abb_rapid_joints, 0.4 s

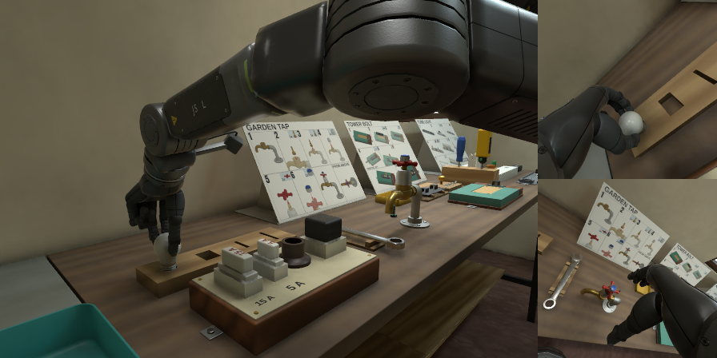R joints 135 11 -84 98 -90 96 -93, 434 49 299, 0 0 -100, 100 0 0, 96, tips 15 -12 123, 21 106 124, 4 106 125, -13 107 122, -28 104 102. L joints -32 110 22 70 118 -40 -11, 538 607 71, 0 0 -100, -100 -9 0, 36, tips 15 -20 124, 24 -71 125, 6 -71 125, -10 -40 60, -21 -40 55. Torso joints 185. Camera -34 746 276, 85 -50 -17, -51 -86 -1
T_ROB_R: MoveAbsJ [134.9,11.3,-83.9,98.3,-90.3,95.9,-93.1], vmax, fine, tool0;
T_ROB_R: g_MoveTo 96.0;
T_ROB_R: Set_thumb [14.9,-12.0,123.1];
T_ROB_R: Set_index [21.1,105.6,124.2];
T_ROB_R: Set_middle [3.9,106.3,125.3];
T_ROB_R: Set_ring [-12.6,106.7,121.6];
T_ROB_R: Set_little [-28.2,104.3,102.2];
T_ROB_L: MoveAbsJ [-31.5,109.6,21.6,70.1,117.9,-39.7,-10.5], vmax, fine, tool0;
T_ROB_L: g_MoveTo 35.8;
T_ROB_L: Set_thumb [14.8,-20.0,124.2];
T_ROB_L: Set_index [24.4,-71.0,125.4];
T_ROB_L: Set_middle [5.7,-70.5,124.9];
T_ROB_L: Set_ring [-9.9,-40.1,60.5];
T_ROB_L: Set_little [-20.9,-40.0,54.6];
Set_torso [185.2];

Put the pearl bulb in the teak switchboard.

T_ROB_R: MoveAbsJ [135.0,11.4,-83.8,98.3,-90.2,96.0,-93.1], vmax, fine, tool0;
T_ROB_L: MoveAbsJ [-10.8,116.6,6.1,81.0,103.3,-44.7,23.8], vmax, fine, tool0;
T_ROB_L: g_MoveTo 21.3;
T_ROB_L: Set_thumb [16.4,-41.4,119.1];
T_ROB_L: Set_index [22.9,-58.7,122.5];
T_ROB_L: Set_middle [5.4,-60.1,121.3];
T_ROB_L: Set_ring [-9.9,-41.1,57.5];
T_ROB_L: Set_little [-20.9,-39.9,52.6];
